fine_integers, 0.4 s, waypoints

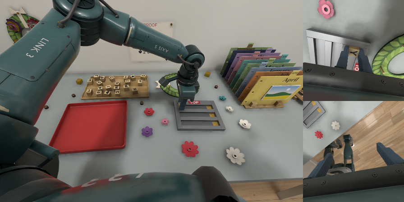R 318 -269 1134, 0 0 -100, 0 -100 0, 110. L 504 51 829, 1 -1 -100, 94 35 1, 23. Base. Head 21 46. Camera 105 29 1239, 65 25 -71, 36 -93 0
31836,-26882,113450,-31413,-1,0,11000,50427,5076,82949,17781,25696,25,2298,0,0,0,3675,7963

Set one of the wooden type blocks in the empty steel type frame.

31831,-26853,113476,-31416,-1,1,11000,50355,5263,82949,17801,25715,61,3798,-131,46,8,3652,7953
